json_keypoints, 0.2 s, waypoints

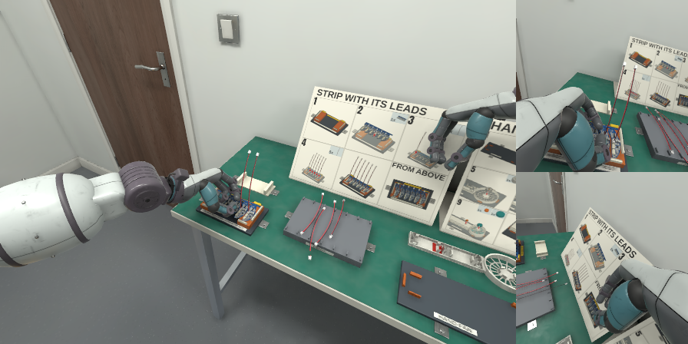R 764 -381 197, -24 20 -95, 94 31 -17, 14, tips 21 40 153, 30 75 154, 6 75 154. L 716 111 45, -4 -71 -71, -100 6 0, 2, tips 25 -42 132, 27 -74 135, 9 -54 84. Base. Camera 242 8 531, 79 8 -61, 10 -100 0
{"right": {"points": [792.5, -404.0, 311.1, 748.1, -385.9, 199.7, 780.3, -375.2, 193.9], "thumb": [21.4, 40.2, 153.5], "index": [29.8, 75.0, 154.2], "middle": [5.9, 75.1, 154.3]}, "left": {"points": [720.8, 195.8, 129.7, 704.7, 111.6, 45.1, 726.5, 110.2, 45.1], "thumb": [24.7, -41.6, 132.3], "index": [26.8, -73.9, 134.9], "middle": [9.0, -53.8, 84.4]}, "base": [0.0, 0.0, 0.000]}

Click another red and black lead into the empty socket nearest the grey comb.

{"right": {"points": [792.3, -403.9, 310.8, 748.0, -385.8, 199.5, 780.0, -375.2, 193.7], "thumb": [21.6, 40.2, 153.5], "index": [29.7, 75.9, 154.6], "middle": [5.9, 74.7, 154.6]}, "left": {"points": [721.4, 201.9, 135.7, 704.2, 117.7, 51.1, 727.8, 116.2, 51.1], "thumb": [24.7, -41.0, 133.1], "index": [26.6, -75.9, 135.7], "middle": [8.0, -53.8, 91.4]}, "base": [0.1, 0.0, 0.000]}
